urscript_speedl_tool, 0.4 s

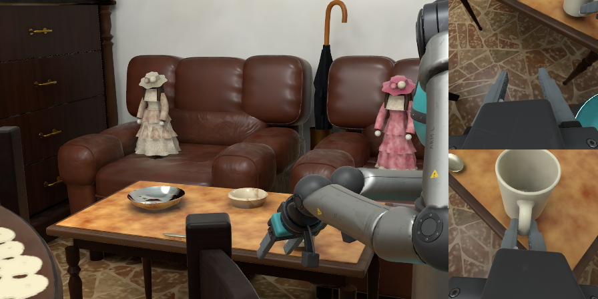R 183 497 1312, -22 69 69, 95 -1 31, 14. L 86 455 1104, -23 69 68, 95 0 32, 45. Camera 1007, -1 22 98, 100 3 0

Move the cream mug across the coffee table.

speedl(in_tool([-0.025, 0.000, 0.023, 0.00, 0.00, 0.01]), a=5) # right
rq_move(255) # right
speedl(in_tool([0.000, 0.000, 0.000, 0.00, 0.00, 0.00]), a=5) # left
rq_move(112) # left
